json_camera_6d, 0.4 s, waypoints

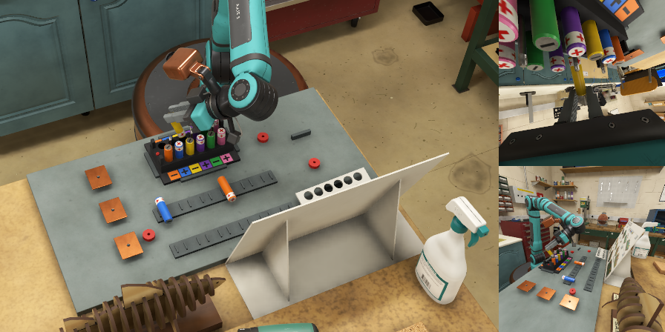R -173 -117 1760, -81 12 58, -34 71 -61, 18. Base. Camera 1411, 5 -64 -77
{"arm": {"position": [-0.173, -0.117, 1.760], "rotation": [0.484, 0.691, 0.537, -0.337, 0.713, -0.615], "gripper": 0.018}, "base": [0.000, 0.000, 0.000]}

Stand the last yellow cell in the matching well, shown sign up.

{"arm": {"position": [-0.171, -0.105, 1.775], "rotation": [0.502, 0.689, 0.523, -0.337, 0.713, -0.615], "gripper": 0.015}, "base": [0.000, 0.000, 0.000]}
